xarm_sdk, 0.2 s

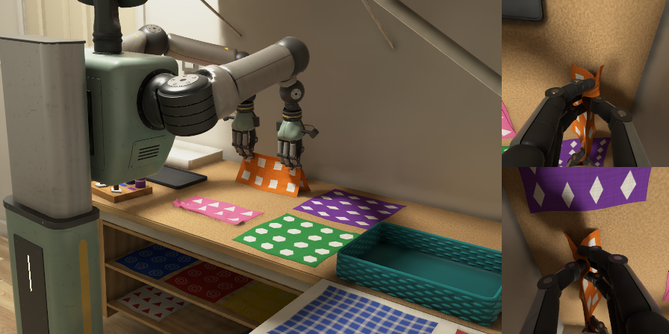R 686 -81 882, 11 0 -99, -99 -2 -11, 0, tips 0 -7 145, 23 -3 144, 0 10 148, -23 0 146. L 678 103 883, 11 0 -99, 99 1 11, 0, tips 0 7 146, 23 5 144, 0 -10 149, -23 -1 146. Base. Camera -742 -1072 1373, 74 61 -28, 64 -77 3
right.set_servo_cartesian([685.8, -80.5, 881.7, -173.5, 0.0, -88.9])
right.set_gripper_position(0)
right.move_thumb(0.0, -7.1, 145.4)
right.move_index(23.0, -2.7, 144.2)
right.move_middle(0.0, 9.5, 148.4)
right.move_ring(-23.0, 0.4, 146.3)
left.set_servo_cartesian([678.3, 103.1, 882.9, 173.5, -0.2, 90.6])
left.set_gripper_position(0)
left.move_thumb(0.0, 6.6, 145.9)
left.move_index(23.0, 4.9, 144.0)
left.move_middle(0.0, -10.0, 148.7)
left.move_ring(-23.0, -1.1, 146.1)
base.move(0.0, 0.0, 0.0)

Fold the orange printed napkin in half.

right.set_servo_cartesian([686.8, -81.5, 900.2, -171.3, 0.2, -88.9])
right.move_thumb(0.0, 6.8, 138.6)
right.move_index(23.0, -3.1, 143.5)
right.move_middle(0.0, -3.2, 143.7)
right.move_ring(-23.0, -5.2, 143.6)
left.set_servo_cartesian([679.1, 104.1, 900.6, 170.9, 0.0, 90.9])
left.set_gripper_position(1)
left.move_thumb(0.0, -8.1, 139.2)
left.move_index(23.0, 4.7, 143.7)
left.move_middle(0.0, 3.3, 144.0)
left.move_ring(-23.0, 3.2, 144.1)
base.move(0.0, -0.1, 0.0)
